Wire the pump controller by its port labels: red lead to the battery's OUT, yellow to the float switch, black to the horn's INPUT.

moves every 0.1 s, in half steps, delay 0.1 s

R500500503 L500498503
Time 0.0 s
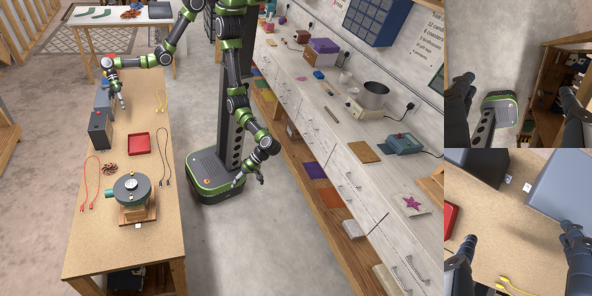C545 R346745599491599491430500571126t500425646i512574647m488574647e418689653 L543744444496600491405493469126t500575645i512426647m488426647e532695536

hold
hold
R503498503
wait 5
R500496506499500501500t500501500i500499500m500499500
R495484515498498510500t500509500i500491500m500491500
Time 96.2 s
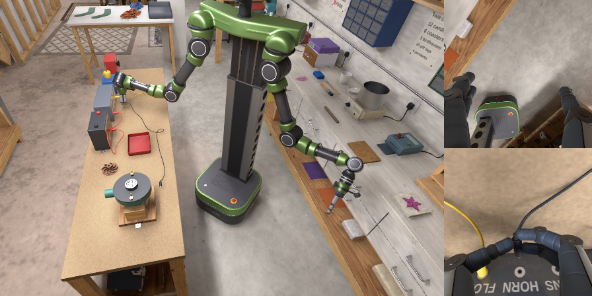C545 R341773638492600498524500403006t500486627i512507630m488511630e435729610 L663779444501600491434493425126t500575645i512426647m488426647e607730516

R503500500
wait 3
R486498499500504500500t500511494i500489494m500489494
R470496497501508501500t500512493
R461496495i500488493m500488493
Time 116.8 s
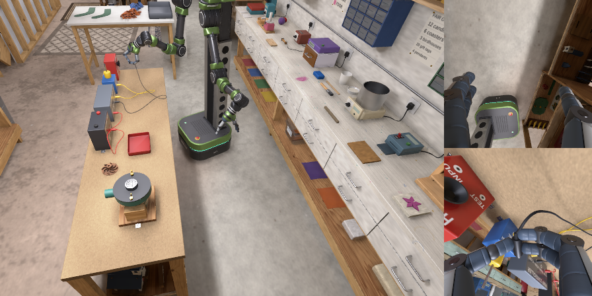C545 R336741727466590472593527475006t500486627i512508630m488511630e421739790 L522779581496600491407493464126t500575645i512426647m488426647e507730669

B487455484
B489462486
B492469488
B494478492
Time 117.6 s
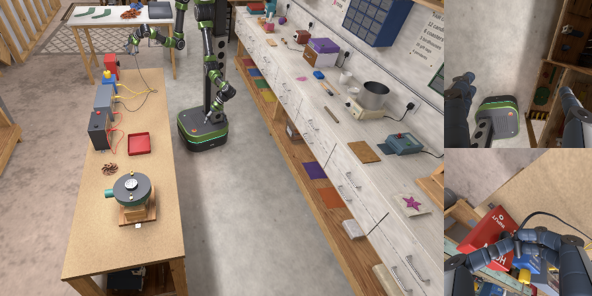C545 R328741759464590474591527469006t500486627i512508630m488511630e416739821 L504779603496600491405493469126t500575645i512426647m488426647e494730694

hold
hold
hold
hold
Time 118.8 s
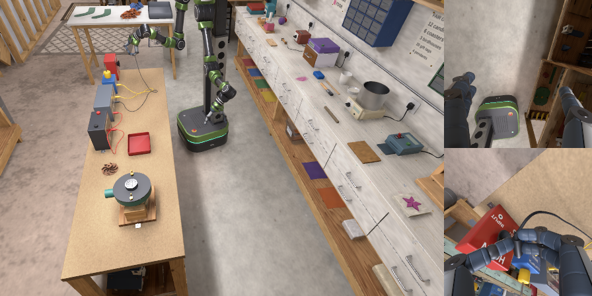C545 R328741759464590474591527469006t500486627i512508630m488511630e417739821 L505779602496600492405493469126t500575645i512426647m488426647e494730694

R497538500471516477500
R496542501460522471500
R496544501454528464500
R496546501450530459500
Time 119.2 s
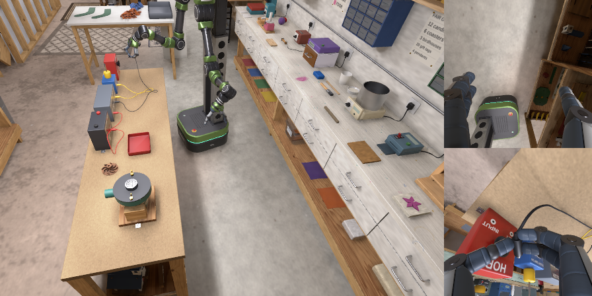C545 R327748758473588461590509457006t500486627i512508630m488511630e416739822 L505780602496600492405493469126t500575645i512426647m488426647e494730694

R496546501451532455500
R496546501454530453500
R494544500458530451500
R493544498461530449500
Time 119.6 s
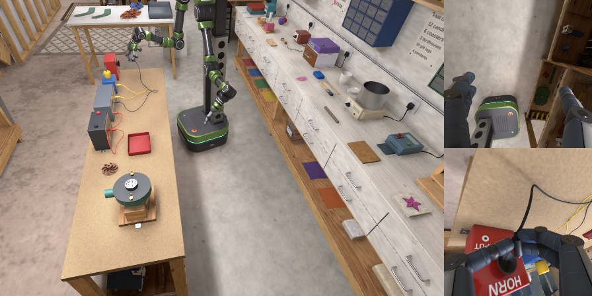C545 R327756757487580441578471444006t500486627i512508630m488511630e415739824 L505780602496600492405493469126t500575645i512426647m488426647e494730694

R492542500463530444500
R492540500466528442500
R489538499469526442500
R486536499472526439500
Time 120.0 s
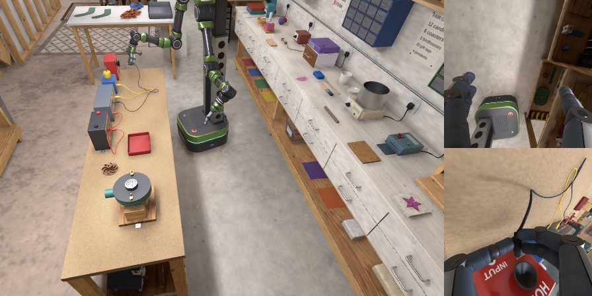C545 R326763756500567426553437443006t500486627i512508630m488511630e411738824 L505780602496600492405493469126t500575645i512426647m488426647e494730694

R476536497476524441500
R468534494480522445500
R458528492488514463500
R455522492
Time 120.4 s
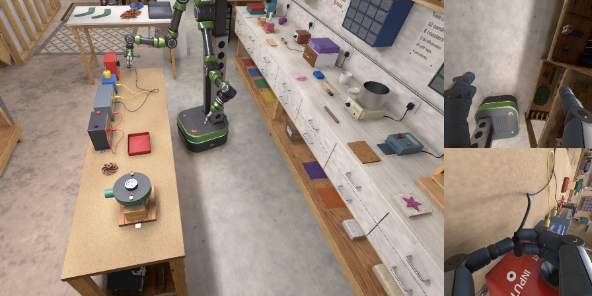C545 R322769754509554416519417448006t500486627i512508630m488511630e401736823 L505780602496600492405493469126t500575645i512426647m488426647e494730694

R468512494
R485504498
hold
hold
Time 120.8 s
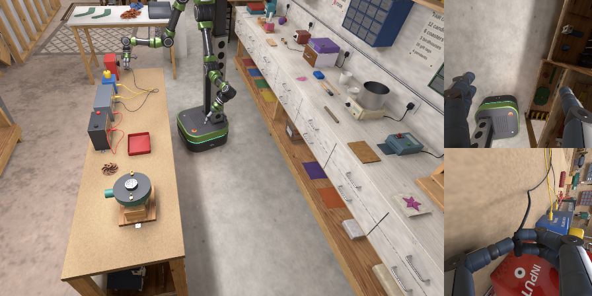C545 R316772753511552415514415449006t500486627i512508630m488511630e394733821 L505780602496600492405493469126t500575645i512426647m488426647e494730694

R484498501500502503500t500511494i500490494m500489494
R469500499501502504500t500512493i500489493m500488493
R459500497501502504500
R461500495
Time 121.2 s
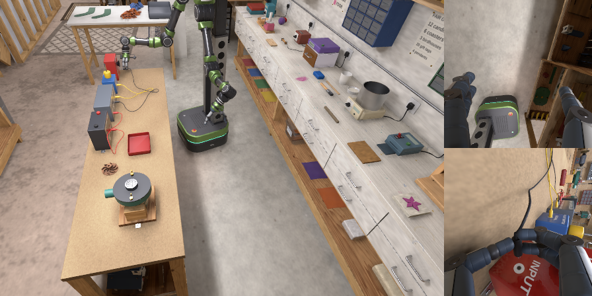C545 R313772753509553416515415449006t500487626i512508630m488511630e393732820 L505780602496600492405493469126t500575645i512426647m488426647e494730694

R466498496
R473496497
R477496499
R477498499
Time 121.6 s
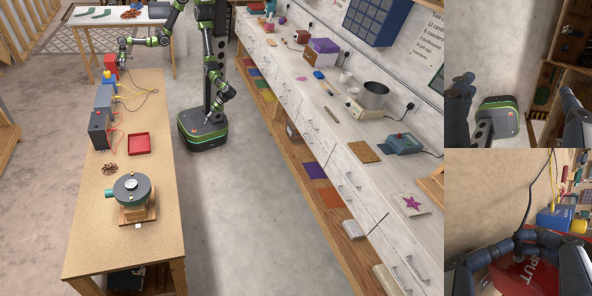C545 R308772752509553416515416448006t500487626i512508630m488511630e387730819 L505780602496600492405493469126t500575645i512426647m488426647e494730694

R473496500
R470496500
hold
R479498500
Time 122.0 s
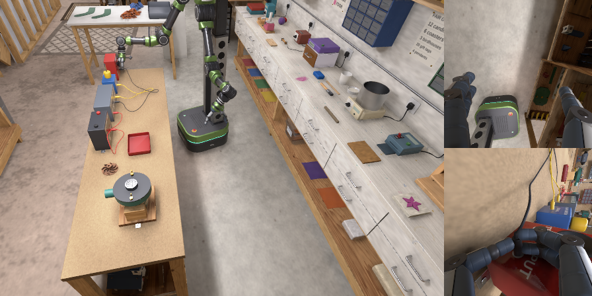C545 R306771751509553416516416448006t500487626i512508630m488511630e384728818 L505780603496600492405493469126t500575645i512426647m488426647e494730694

R480498502500502503500
hold
hold
hold
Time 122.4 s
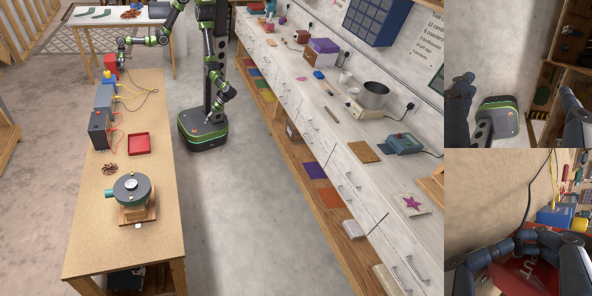C545 R306771751509553416516416448006t500487626i512508630m488511630e384728818 L505780603495600491405493469126t500575645i512426647m488426647e494730694

R490498501
R499498501
R503500503
R506500503
R506500503
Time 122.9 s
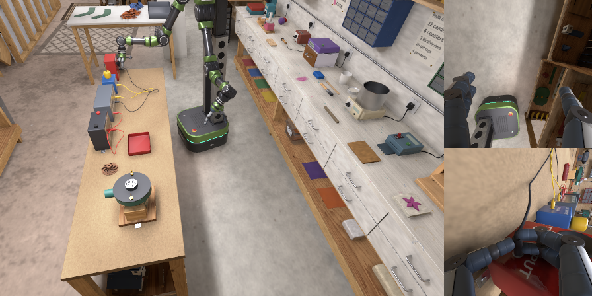C545 R306771751508553416516416448005t500487626i512508630m488511630e385729818 L505780602496600492405493469126t500575645i512426647m488426647e494730694

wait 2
Ri500489494
R503500503t500507496i500494496m500493495
Rt500499500i500504499m500502498
Rt500493503i500511501m500508500
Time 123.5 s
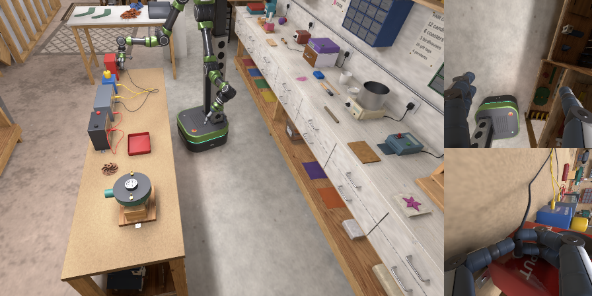C545 R306771751508553416516416448006t500487626i512508630m488511630e386729818 L505780602496600492405493469126t500575645i512426647m488426647e494730694

R503498503t500492503i500512501m500509500
Rt500492503i500511501
Rt500496501i500505500
Rt500499500i500501500m500501500
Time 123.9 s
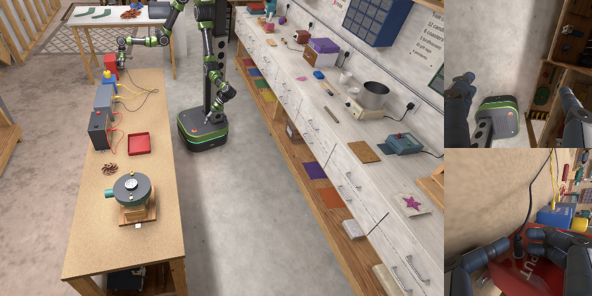C545 R306771751508553416516416448023t500480629i512520630m488519630e386729818 L505780602496600492405493469126t500575645i512426647m488426647e494730694

R504496507t500499500i500501500m500502500
R512490519
R524480535501500504500
R537468550501498513500t500499500
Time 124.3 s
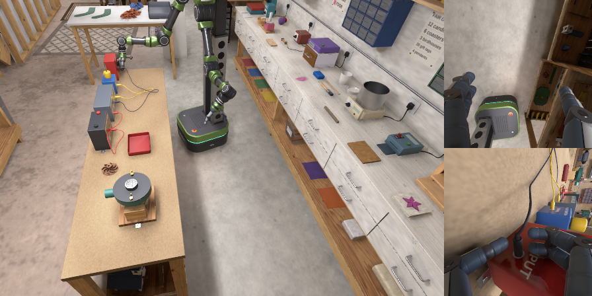C545 R307771752508553416516416448027t500478629i512522630m488521630e387730819 L505780602496600492405493469126t500575645i512426647m488426647e494730694

R546460553507492526500
R548456540516484542500
R546454523527478554500t500492500i500508500m500508500
R543454509533474560500t500483509i500517509m500517509
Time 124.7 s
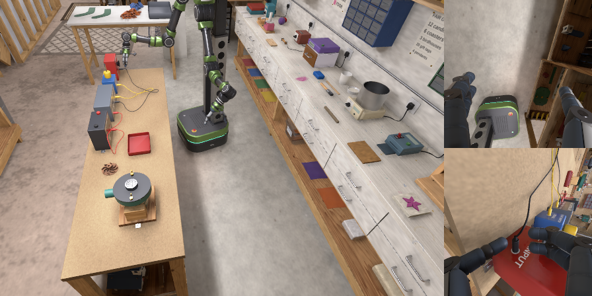C545 R314765760504558419529421445028t500477630i512522630m488522630e397735823 L505779603496600492405493469126t500575645i512426647m488426647e494730694

R545454502535472560500t500484513i500516513m500516513
R550454498538470557500
R554456497540468556500t500493507i500507507m500507507
R558458496543466553500
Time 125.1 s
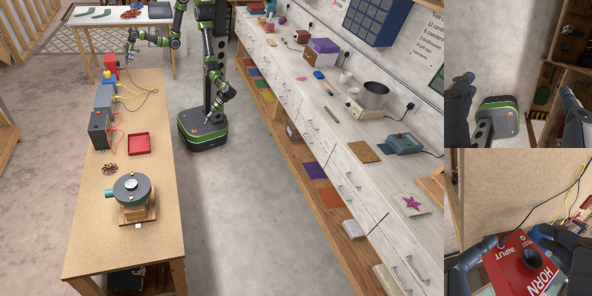C545 R320759761494571430558445440060t500461640i512538641m488538641e409738824 L505780602496600492405493469126t500575645i512426647m488426647e494730694

R563462494544464549500
R564464493549464545500
R561466493550464541500
R558464493552464539500
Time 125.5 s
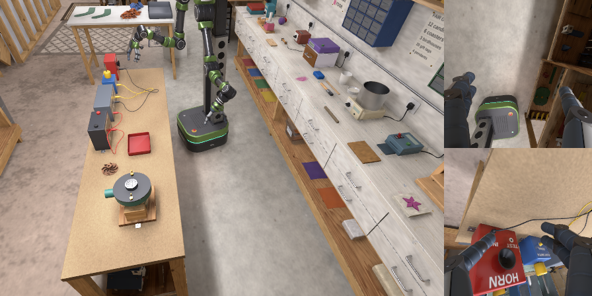C545 R331751760481585451584488446071t500456644i512543646m488543645e418740825 L505780602496600492405493469126t500575645i512426647m488426647e494730694

R555466496544468533500
R551466497531474526500
R540472499518482516500
hold
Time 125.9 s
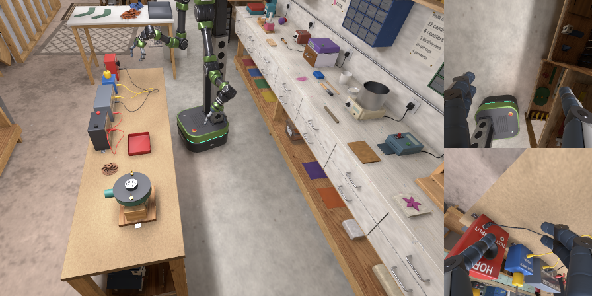C545 R341746759470591471592519464071t500456644i512543646m488543645e423740827 L505780602496600492405493469126t500575645i512426647m488426647e494730694

hold
hold
hold
hold
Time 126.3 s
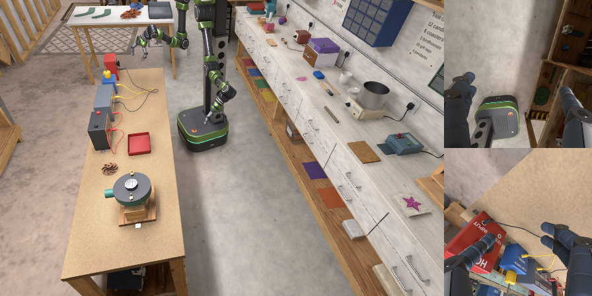C545 R343744759468591473592523469071t500456644i512543646m488543645e424740828 L505780602496600492405493469126t500575645i512426647m488426647e494730694

hold
hold
hold
hold
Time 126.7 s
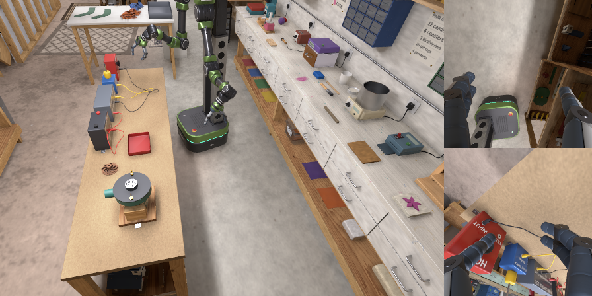C545 R343744759468591473592523469071t500456644i512543646m488543645e424740827 L505780602496600492405493469126t500575645i512426647m488426647e494730694

hold
hold
hold
hold
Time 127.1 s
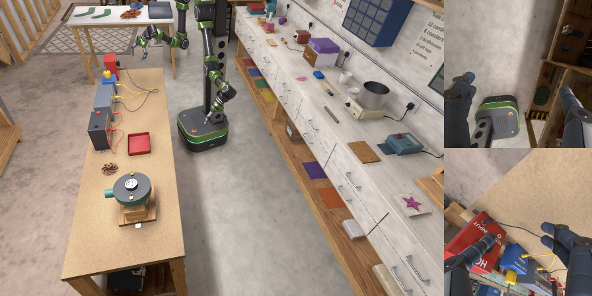C545 R343744759468591472592523469071t500456644i512543646m488543645e424740827 L505780602496600492405493469126t500575645i512426647m488426647e494730694

done
